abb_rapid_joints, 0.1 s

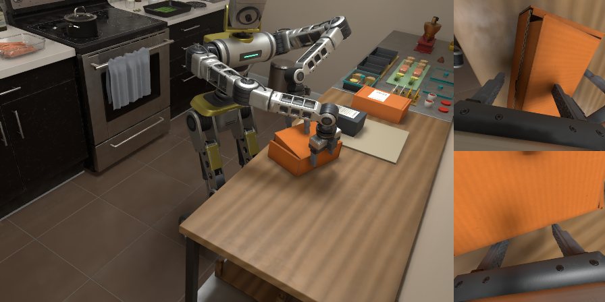R joints 86 3 -89 38 -78 83 35, 575 -11 910, -8 26 -96, 2 97 26, 79. L joints 118 12 -119 110 -90 61 4, 421 10 944, 32 -1 -95, 95 -2 32, 86. Torso joints 389. Base. Camera 1255 -1028 1684, -64 53 -56, 60 80 7
T_ROB_R: MoveAbsJ [86.4,2.7,-89.3,38.4,-77.5,83.0,35.0], vmax, fine, tool0;
T_ROB_R: g_MoveTo 79.5;
T_ROB_L: MoveAbsJ [118.2,11.8,-119.0,109.7,-90.1,60.8,4.2], vmax, fine, tool0;
T_ROB_L: g_MoveTo 86.2;
Set_torso [388.9];
Set_base [0.0,0.0,0.0];

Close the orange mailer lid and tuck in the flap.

T_ROB_R: MoveAbsJ [86.4,2.6,-89.3,38.1,-77.5,83.0,34.8], vmax, fine, tool0;
T_ROB_L: MoveAbsJ [116.2,11.9,-119.3,108.2,-88.7,60.6,2.2], vmax, fine, tool0;
T_ROB_L: g_MoveTo 85.9;
